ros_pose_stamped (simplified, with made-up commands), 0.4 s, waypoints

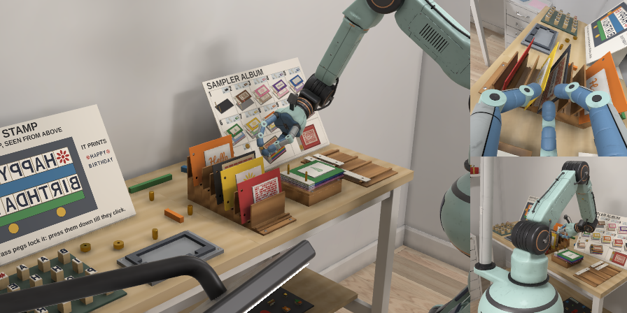R 495 210 149, 12 90 -42, 96 -21 -17, 18, tips 0 -19 146, 14 8 146, -14 8 146. Base. Camera -405 1675 821, 52 -77 -38, -82 -57 1
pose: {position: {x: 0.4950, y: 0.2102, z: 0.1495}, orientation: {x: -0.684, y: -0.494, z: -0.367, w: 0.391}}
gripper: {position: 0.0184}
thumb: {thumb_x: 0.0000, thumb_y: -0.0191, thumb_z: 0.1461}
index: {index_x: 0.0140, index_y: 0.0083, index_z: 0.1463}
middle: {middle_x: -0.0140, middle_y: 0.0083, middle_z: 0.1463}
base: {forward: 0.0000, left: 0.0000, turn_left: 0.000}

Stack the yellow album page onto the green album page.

pose: {position: {x: 0.4953, y: 0.2114, z: 0.1484}, orientation: {x: -0.682, y: -0.495, z: -0.370, w: 0.391}}
gripper: {position: 0.0060}
thumb: {thumb_x: 0.0000, thumb_y: -0.0179, thumb_z: 0.1464}
index: {index_x: 0.0153, index_y: 0.0086, index_z: 0.1461}
middle: {middle_x: -0.0150, middle_y: 0.0086, middle_z: 0.1461}
base: {forward: 0.0000, left: 0.0002, turn_left: 0.000}
